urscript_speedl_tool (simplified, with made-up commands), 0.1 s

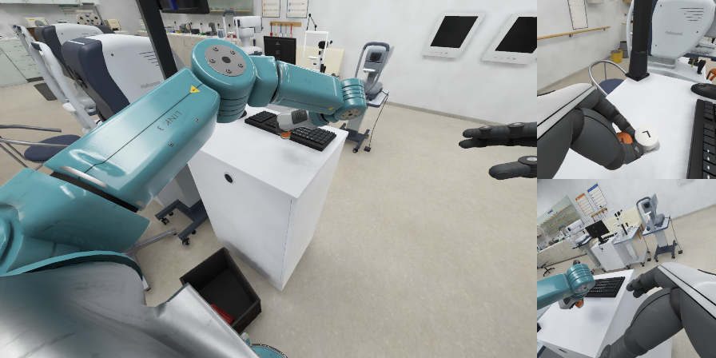R 281 131 192, -80 42 43, 52 14 84, 96, tips 15 -12 123, 21 106 124, 4 106 125. L 51 283 533, -12 74 66, 98 -1 19, 4, tips 15 -31 124, 17 -56 125, 6 -44 65. Camera 1305, 0 69 73, 100 0 0

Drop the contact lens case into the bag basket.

right: speedl(in_tool([0.000, 0.000, 0.001, 0.00, 0.00, 0.00]), a=5)
right: rq_move(0)
right: set_thumb([0.000, 0.000, 0.000])
right: set_index([0.000, 0.000, 0.000])
right: set_middle([0.000, 0.000, 0.000])
left: speedl(in_tool([-0.111, -0.184, -0.079, 0.09, 0.01, -0.12]), a=5)
left: rq_move(255)
left: set_thumb([0.002, -0.022, 0.001])
left: set_index([0.000, 0.010, 0.000])
left: set_middle([0.000, 0.000, 0.000])
